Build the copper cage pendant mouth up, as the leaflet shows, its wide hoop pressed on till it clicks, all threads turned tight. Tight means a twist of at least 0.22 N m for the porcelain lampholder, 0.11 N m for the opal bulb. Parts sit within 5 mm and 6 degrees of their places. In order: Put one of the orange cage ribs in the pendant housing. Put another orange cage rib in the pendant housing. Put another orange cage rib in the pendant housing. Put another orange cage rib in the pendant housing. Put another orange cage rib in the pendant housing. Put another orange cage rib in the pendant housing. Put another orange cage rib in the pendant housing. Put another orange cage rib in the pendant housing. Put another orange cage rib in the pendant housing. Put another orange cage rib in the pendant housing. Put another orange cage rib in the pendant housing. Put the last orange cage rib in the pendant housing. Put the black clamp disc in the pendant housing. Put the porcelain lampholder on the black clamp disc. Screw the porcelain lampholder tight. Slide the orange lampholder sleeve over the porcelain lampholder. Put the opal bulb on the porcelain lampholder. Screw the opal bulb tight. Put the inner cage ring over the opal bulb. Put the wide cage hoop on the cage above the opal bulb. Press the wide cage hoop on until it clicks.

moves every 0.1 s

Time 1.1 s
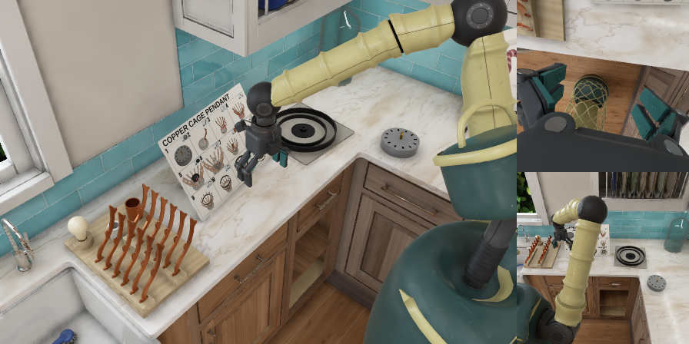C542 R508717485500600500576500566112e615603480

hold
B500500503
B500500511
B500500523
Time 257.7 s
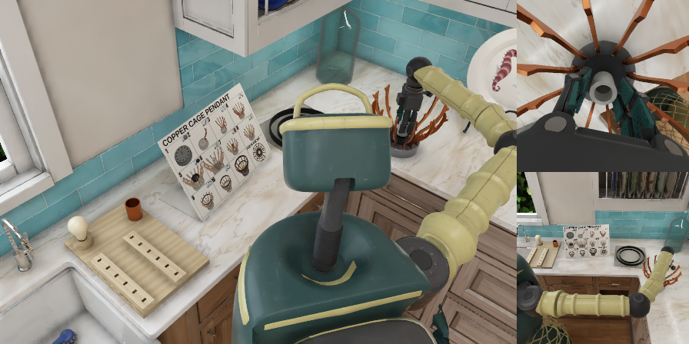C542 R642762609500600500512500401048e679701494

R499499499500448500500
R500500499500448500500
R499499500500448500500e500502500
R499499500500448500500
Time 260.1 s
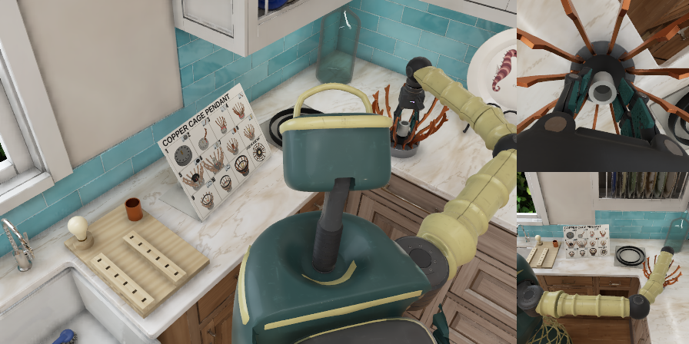C542 R642762609500600500401500511044e680704494

R499499499500494500460
R499499499500499500490
R499499499500501500490
R499499499500508500490
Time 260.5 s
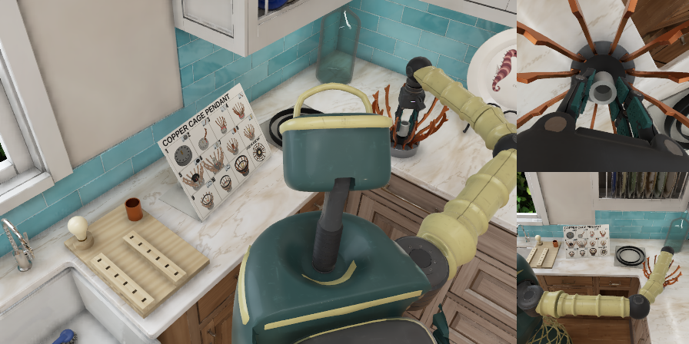C542 R642762609500600500401500510036e680704494

R499499499500518500500
R499499499500532500500e500501500
R499499499500544500500
R499499499500550500500e500501501
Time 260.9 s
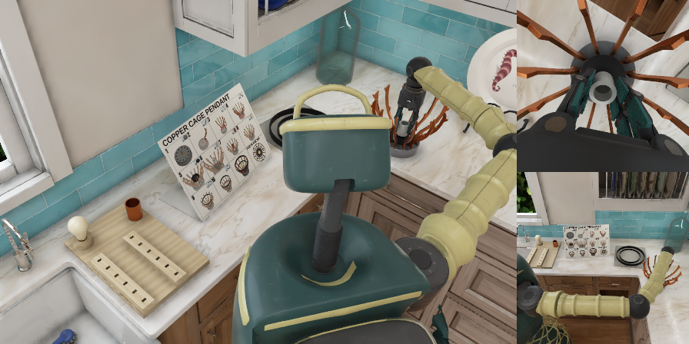C542 R642762609500600500419500559036e680704494

R499499499500552500500
R499499499500552499500e500501500
R499499499500552499500
R499499500500552499500
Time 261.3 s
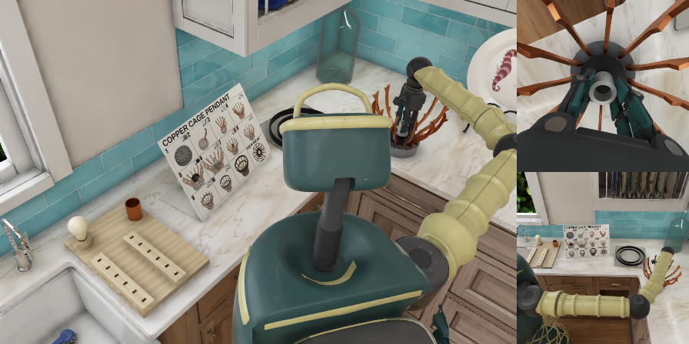C542 R642762609499600500484500599036e680704494

R499499500500552499500e499499501
R499499500500552499500
R499499499500552500500
R499499499500553500500e500499500
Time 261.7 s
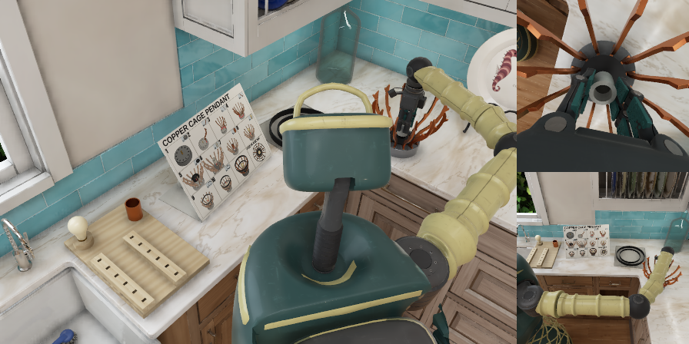C542 R642762609499600500550500586036e680703494

R499499500500553499500
R499499500500552499500e499500501
R499499500500552500500
R499499500500552500500e500500500
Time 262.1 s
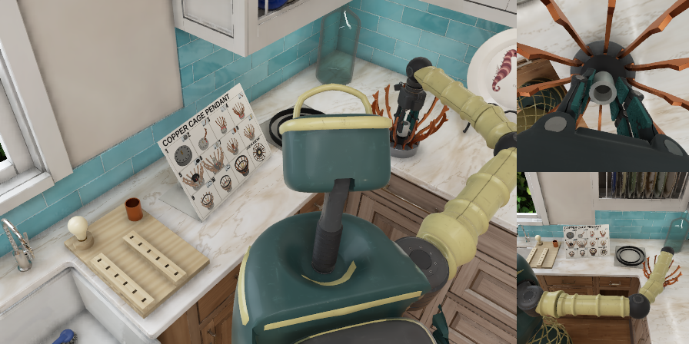C542 R642762609499600500597500525036e680703494

R499499500500552500500
R499499500500552500500e500500500
R499499500500552500500
R499499500500552500500e499500502
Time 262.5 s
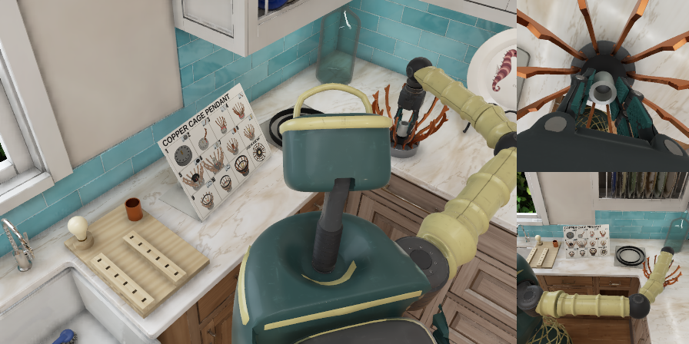C542 R642762609499600500581501442036e680702494

R499499500500552500500
R499499500500552500500e499500502
R499499500500552500500
R499499500500553500500e499500502
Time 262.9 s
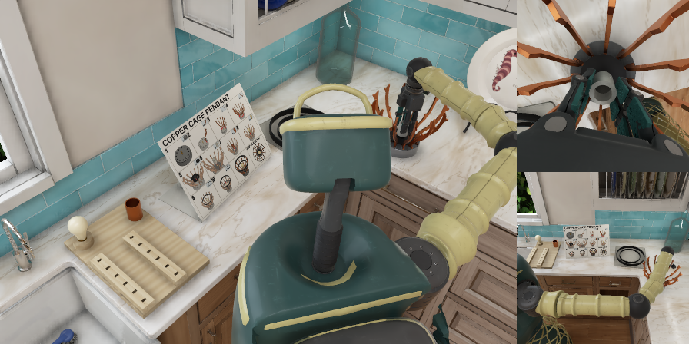C542 R642762609499600501516501401036e680702494

R499499500499552500500
R499499500499551500500
R499499500499544500500e499499500
R499499500499533500500
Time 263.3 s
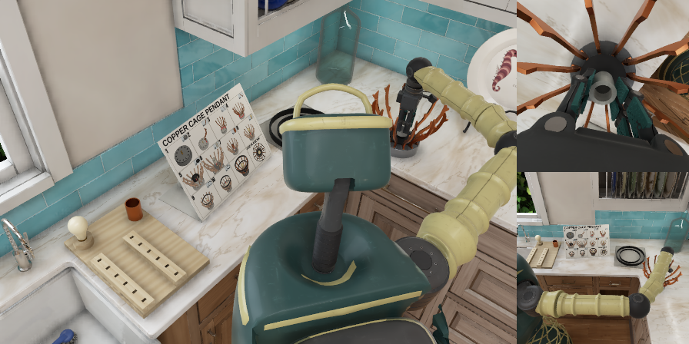C542 R642762609500600501449500414036e680701494

R499499499499520500500
hold
hold
R499499500499500500512
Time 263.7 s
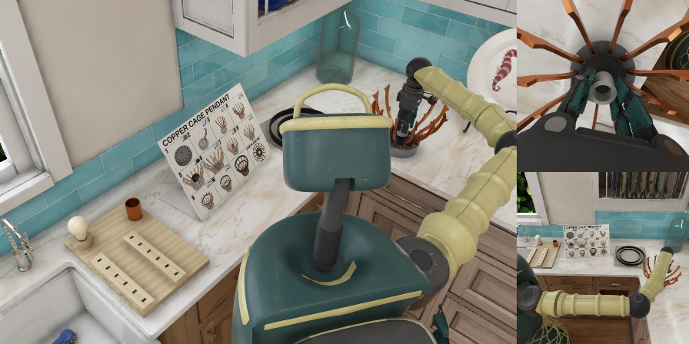C542 R642762609500600501439500420036e680701494

hold
hold
R500499499500500500500
hold
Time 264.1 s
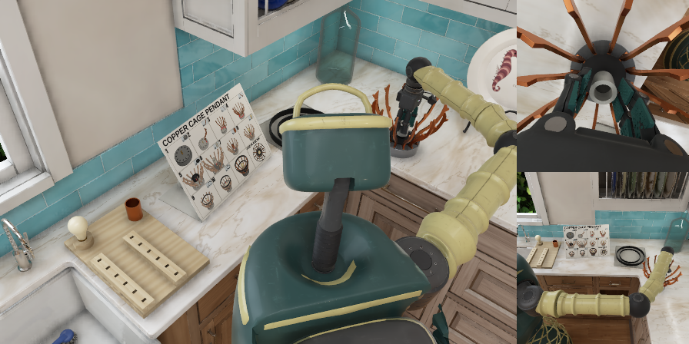C542 R642762609500600500439500421048e679701494

R500499499500494500500
R499499499500484500500
R499499500500471500500e500502500
R499499500500459500500
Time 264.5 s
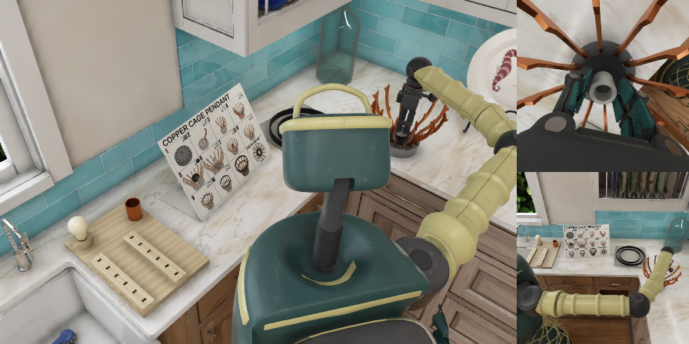C542 R642762609500600500467500405048e679701494

R499500499500451500500e500504501
R499499499500448500500
R499499499500448500500
R499499500500448500500e500502500
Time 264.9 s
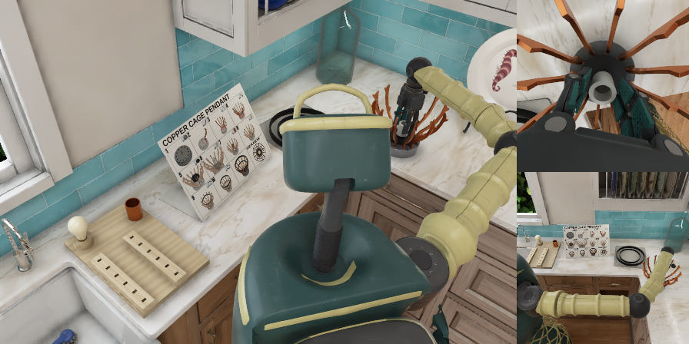C542 R642762608500600500543500410048e680702494

R499499500500448500500
R499500500500448500500e500502500
R499499500500448500500
R499499499500448500500e500503501
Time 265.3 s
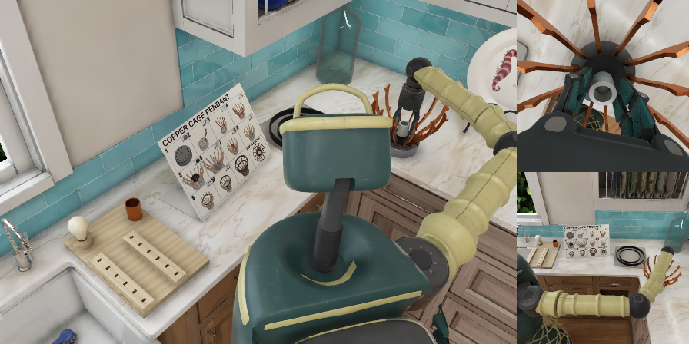C542 R642762609500600500594500466048e679703494

R499498499500448500500
R499500499500448500500
R499500499500448500500e500501500
R499498500500448500500
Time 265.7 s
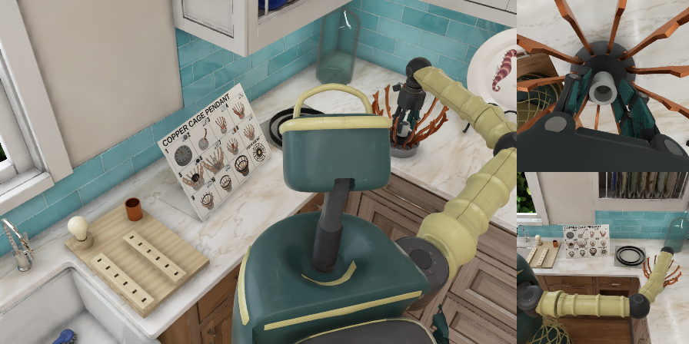C542 R641762609500600500594500533048e680703494

R500498500500448500500e500502500
R499498500500448500500
R499500499500448500500e501504499
R499499499500448500500
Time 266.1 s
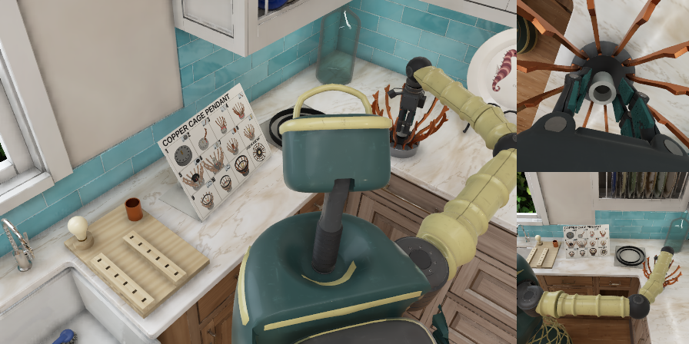C542 R641762609500600500534500594048e680704494

R500500499500448500500
R499499500500448500500e500502500
R499499499500448500500
R499500499500448500500
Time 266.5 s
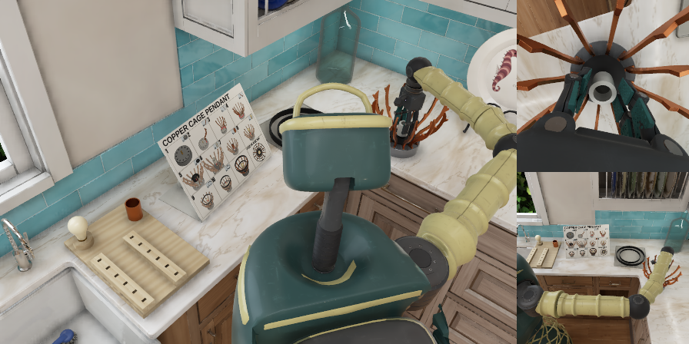C542 R642762609500600500458500591048e680704494

R499499499500448500500e500500500
R499499500500448500500
R499499500500448500500e500503500
R499499500500454500500
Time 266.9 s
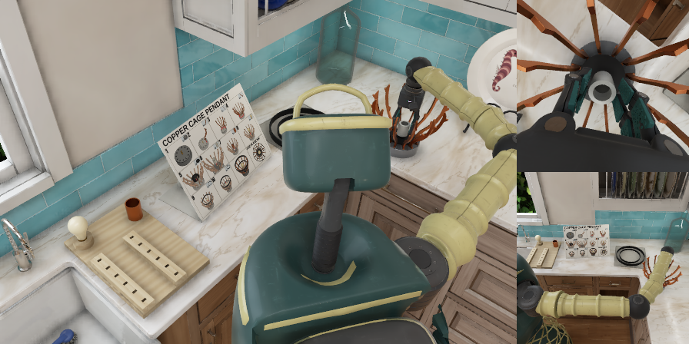C542 R641762609500600500407500536048e680704494

R500500499500465500500
R500499499500478500460
R499498499500490500460
R499499500500498500460
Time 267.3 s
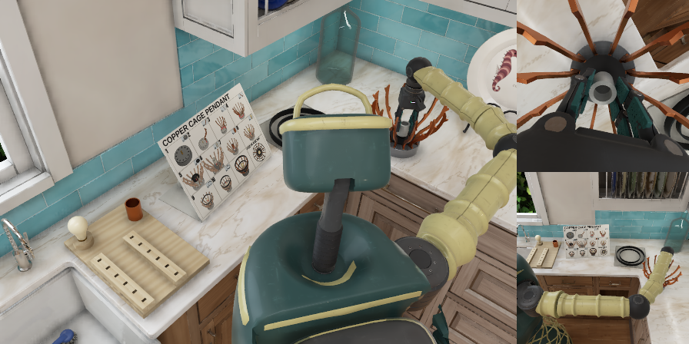C542 R642762608500600500400500508037e680704494

R499499500500500500490
R499499500500506500490
R499499500500516500490e500502500
R499499500500528500500
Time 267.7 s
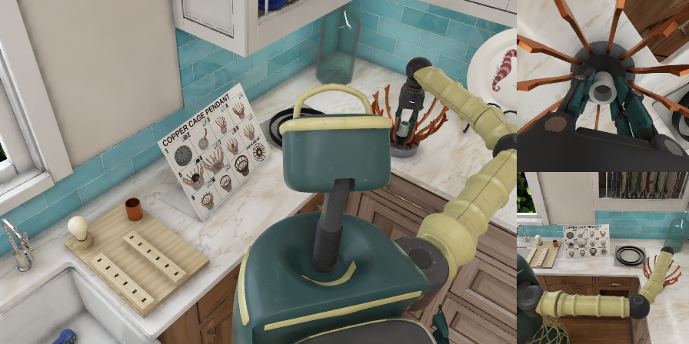C542 R642762608500600500403500524036e680704494

R499499500500541500500
R499499500500549500500e500501500
R499499500500551500500
R499499500500551500500
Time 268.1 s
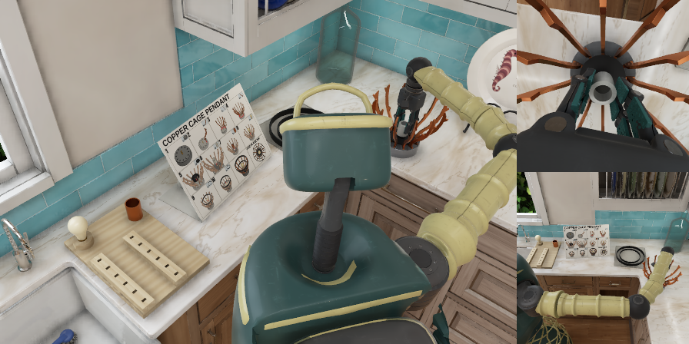C542 R642762609499600500436500576036e680704494

R499499500500551499500e499500501
R499499500500551499500
R499499500500551499500
R499499499500551499500e500500500
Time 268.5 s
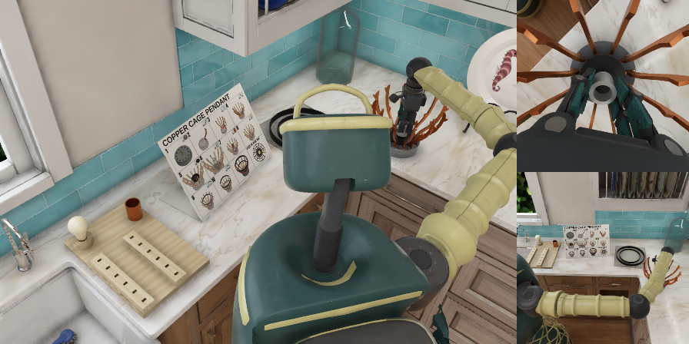C542 R642762609499600500516500599036e680703494

R499499499500551499500
R499499499500551500500
R499499499500551500500e500499500
R499499500500551500500
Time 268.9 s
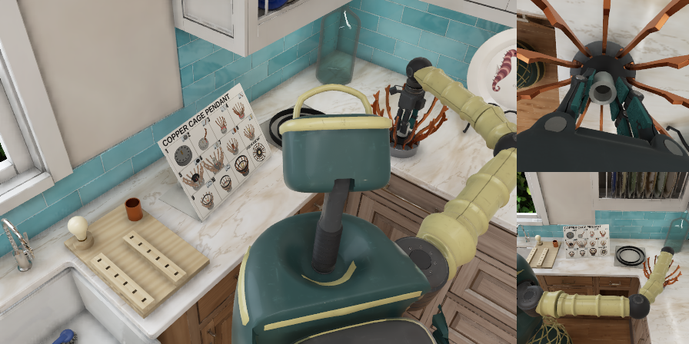C542 R642762609499600500580500560036e680703494

R499499499500551500500e500501501
R499499499500551499500
R499499499500551499500e499500502
R499500499500551500500
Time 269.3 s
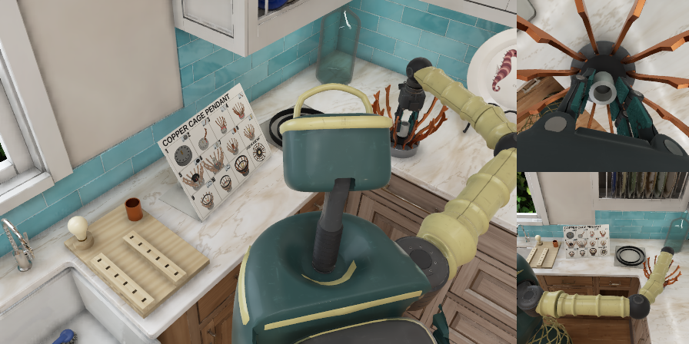C542 R642762609499600501599501488036e680703494

R499500499500551500500
R499500499499551500500e499500501
R499501499499550500500
R499501499500548500500
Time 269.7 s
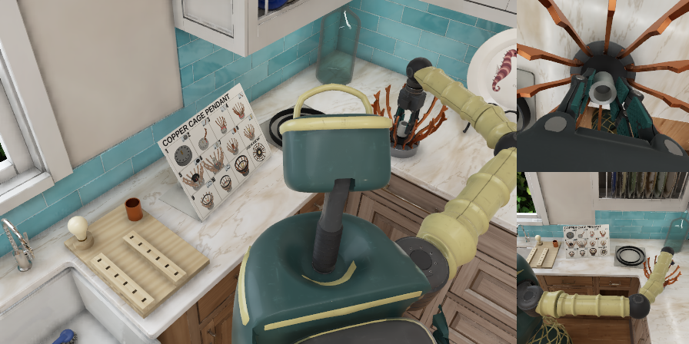C542 R642762609499600501564501423036e680703494

R499501499500545500500e500501501
R499502499499540500500
R499502499499533500500
R499502500499527500500
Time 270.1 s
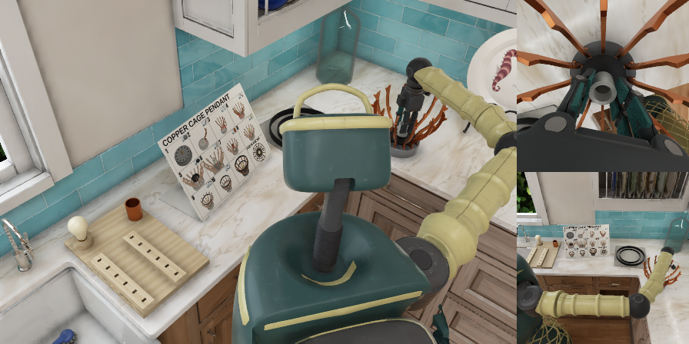C542 R642763609499600501514501401036e680702494

R499502500499522500500
R499502500499519500500e499503501
R499502500500515500500
R499502499500511500500
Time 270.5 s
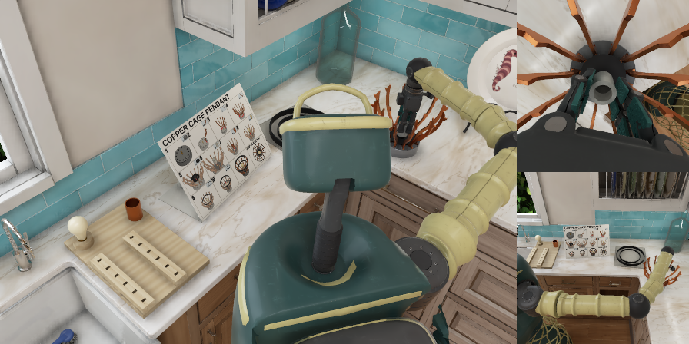C542 R642763609499600500490500400036e680702494

R499502499500508500500
hold
hold
R499499500500500500500
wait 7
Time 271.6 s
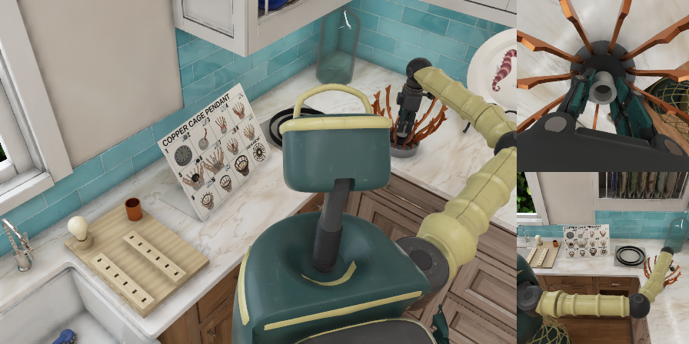C542 R642763609500600501486501401036e680702494

R499499500500500500518
hold
hold
hold
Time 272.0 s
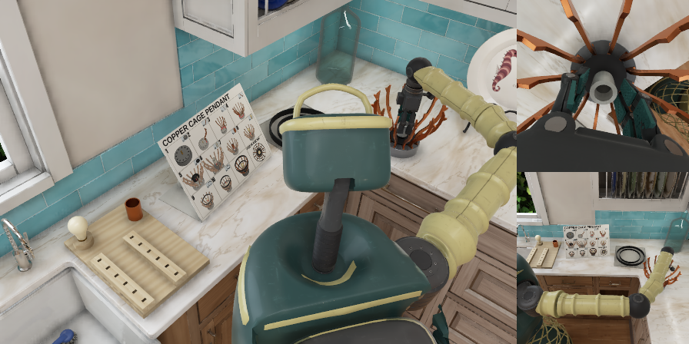C542 R641763609499600501486500401054e680702494

hold
hold
R498494499
R497486499
R494472498500497500500
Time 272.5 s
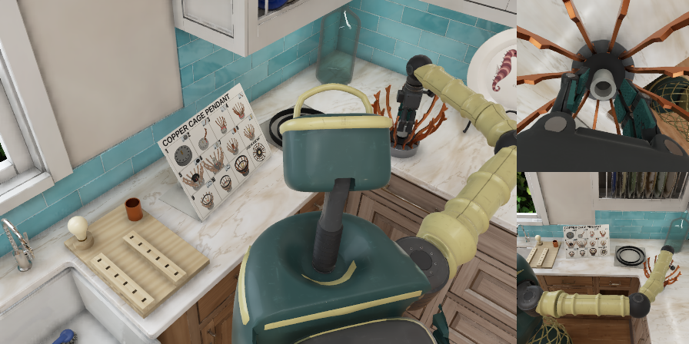C542 R641759609499600500486500401054e680701494

R490459497500495500500
R483449492500493500500e498485500
R475445486500492500516e498484500
R466449479499491499500e499484497
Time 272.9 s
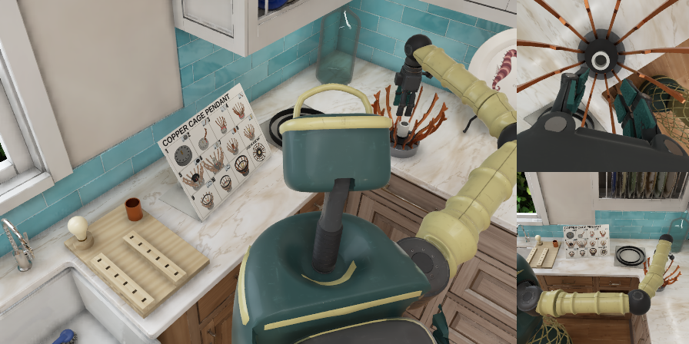C542 R633737604499600501497501400061e679694493

R459456474499490499500e499487498
R452465470499490500500
R448473468499492500500
R446480467499493500500e497491500
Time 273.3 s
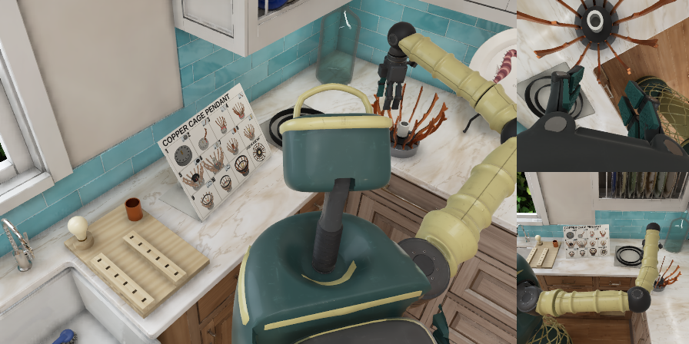C542 R613723591500600501511501401070e679689492

R444485466499493501500e495494503
R442491465499493501500e493496506
R442495465499494500500e490494508
R442497465499494500500e488494510
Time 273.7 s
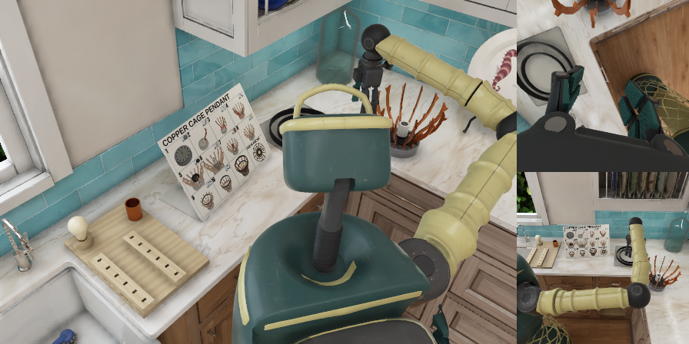C542 R589720576501600501520501402070e676686494

R442499465499495501500e486493511
R441501465499495501500e483492513
R442503465499495500500e480492515
R441503466499495501500e477492517
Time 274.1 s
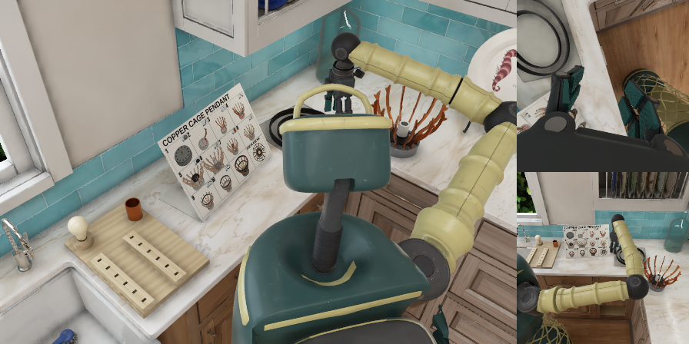C542 R565720560501600501528501404070e668682500

R441504466499495501500e474492518
R442505465500495501500e471493519
R442506465500496501500e469492519
R442506466499496501500e464490520
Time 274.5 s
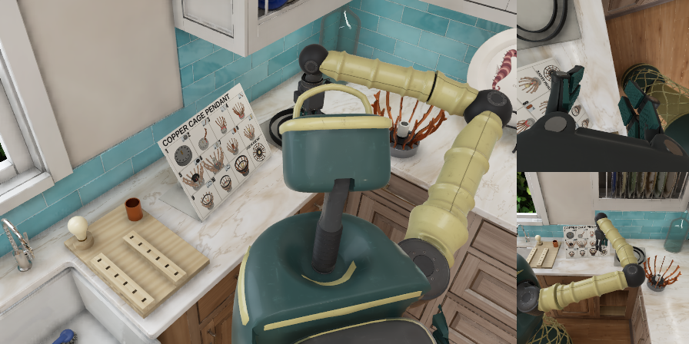C542 R540722545500600501534501406070e656679507

R441507467499495500500e461491521
R441508467499495500500e457492521
R441509467500496501500e455493520
R441509468500496501500e452494519
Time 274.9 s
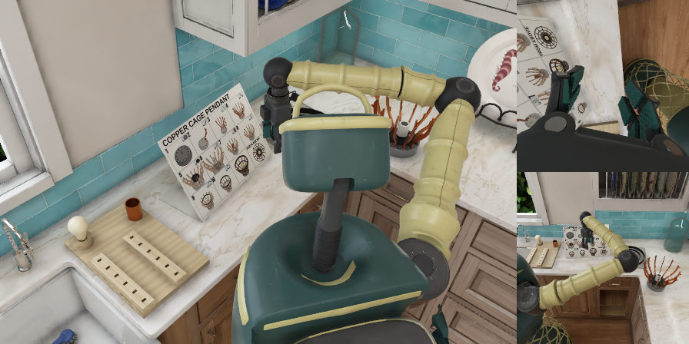C542 R516725531500600501540501408070e638674516

R442509469499496501500e449493517
R441510469499496501500e447495516
R440510470500496501500e444496514
R440511471500496501500e441498512
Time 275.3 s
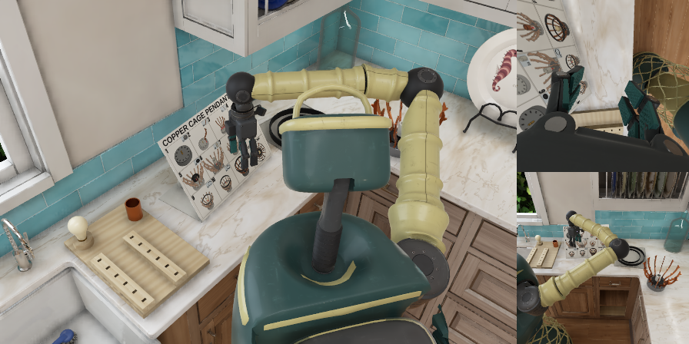C542 R494729519500600500545500411070e614671522

R440512472500496501500e440500510
R440512474500496501500e438500507
R439513476500496501500e437502504
R438515478500496501500e437506502
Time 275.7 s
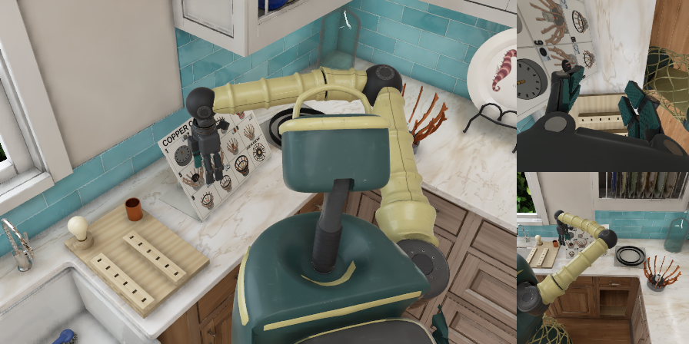C542 R465734506500600500551500414070e587671525

R438517480500495501500e436508499
R437518485500496501500e437509496
R437520490500496501500e436512493
R437522496501496501500e439516491
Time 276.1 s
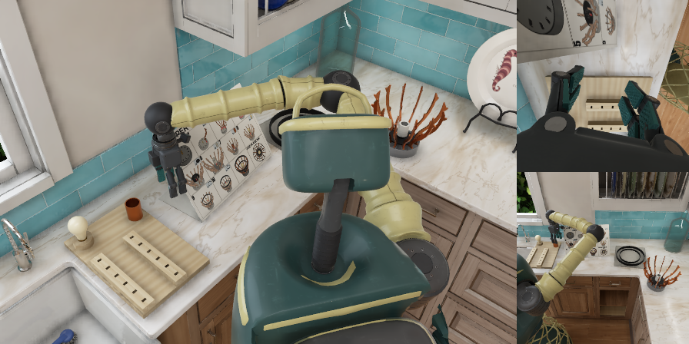C542 R438742499501600500557499418070e559675522

R438524503501497501500e442519489
R442525508500497501500e447521488
R448526512e451521487
R457524513501498501500e462520488
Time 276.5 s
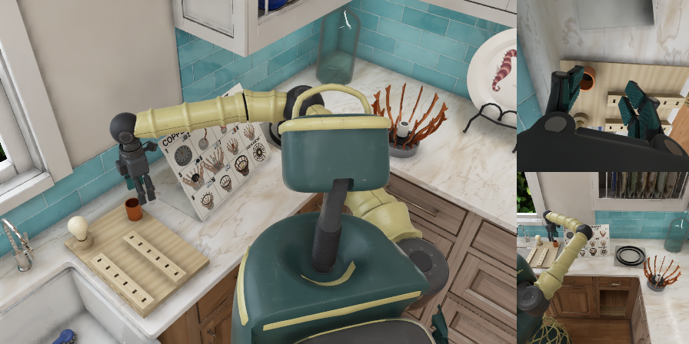C542 R415753502501600499560498420070e536684516

R467520512e471517490
R480516508501499502500e483513495
R491513505e492507498
R497508503e498504500
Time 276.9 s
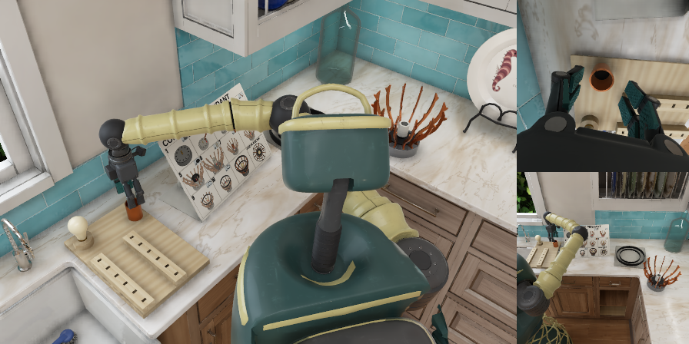C542 R407759505500600500561500421070e527689513

Re499501500
hold
hold
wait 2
R501500500
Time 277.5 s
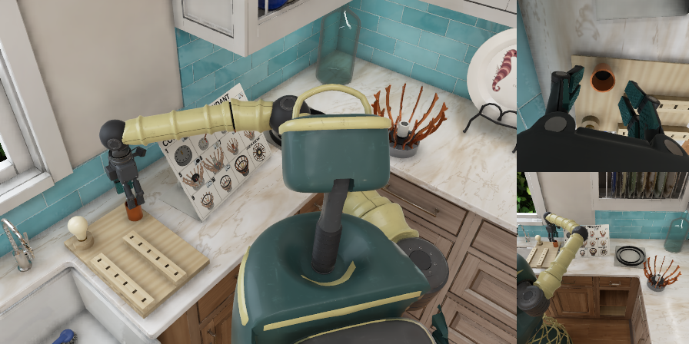C542 R407760505500600500561500421070e527689513

R502500501
R501500501
hold
hold
